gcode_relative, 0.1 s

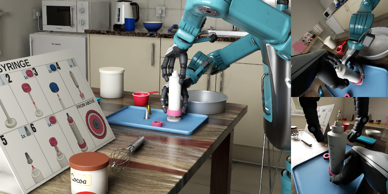R 469 37 40, -9 60 -79, 99 17 1, 30, tips 15 15 124, 15 75 125, 6 45 63. L 466 43 149, 0 1 -100, -64 77 1, 52, tips 15 -14 124, 22 -80 125, 4 -81 125. Base. Camera 332 1497 429, 16 -96 -23, -99 -16 1

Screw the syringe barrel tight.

T1 G91 G1 X0.0 Y0.0 Z0.0 A0.0 B0.0 C0.0 S14.8
T2 G91 G1 X0.0 Y0.0 Z0.0 A-0.2 B0.1 C11.3 S51.8
